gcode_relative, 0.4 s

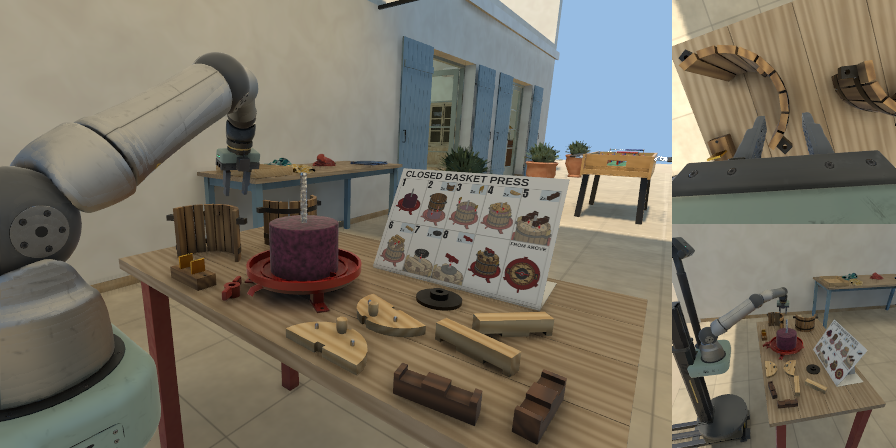R 613 451 200, 6 30 -95, 98 -22 -1, 44. Base. Camera -27 -483 361, 74 63 -23, 65 -76 1

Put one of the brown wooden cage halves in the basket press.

G91 G1 X2.1 Y4.4 Z-2.0 A-0.2 B-0.2 C2.6 S43.6
